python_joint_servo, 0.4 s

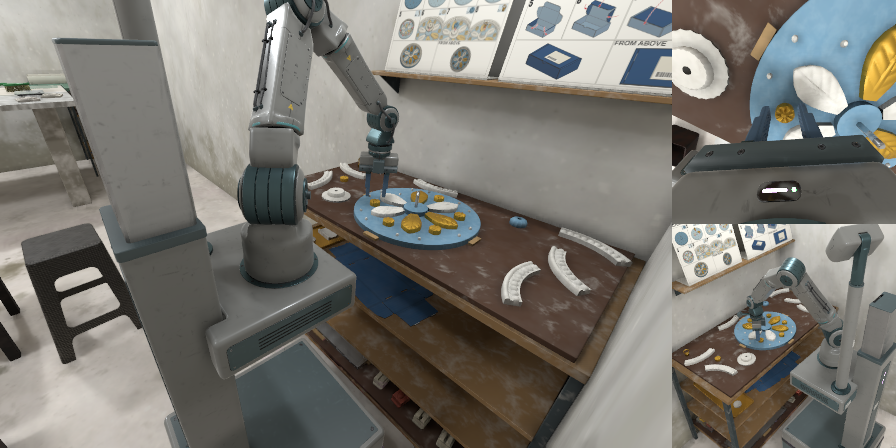R joints -51 29 -41 119 29 42 -54, 473 125 67, 0 0 -100, 71 -71 0, 39. Torso joints 402. Base. Camera -199 -502 458, 55 68 -49, 78 -62 2
arm.servo_j([-0.882, 0.515, -0.720, 2.072, 0.513, 0.733, -0.948])
arm.gripper.move(0.039)
torso.move(0.402)
base.move(0.000, 0.000, 0.000)

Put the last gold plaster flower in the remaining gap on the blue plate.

arm.servo_j([-0.949, 0.612, -0.717, 1.840, 0.515, 0.882, -0.813])
arm.gripper.move(0.048)
